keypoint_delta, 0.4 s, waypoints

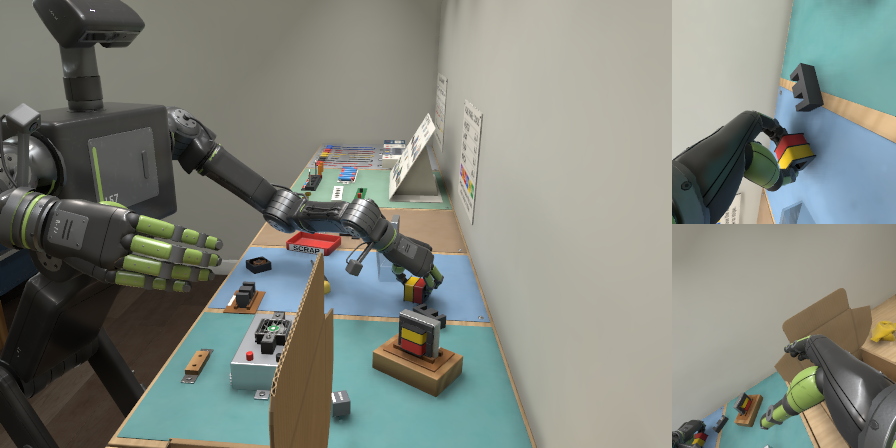R -173 216 565, 70 41 58, 67 -11 -74, 96, tips 15 -12 123, 21 106 124, 4 106 125, -13 107 122, -28 104 102. L 180 513 1065, 21 81 54, -90 -5 43, 36, tips 14 -20 124, 24 -69 125, 6 -73 125, -10 -43 56, -22 -42 51. Base. Camera 551, 0 33 94, 100 0 0

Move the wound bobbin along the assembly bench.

R499500500501499500501499500 L500499500496499502504499499t500502500i500498500m500498500r500500500l500500500 B500500500
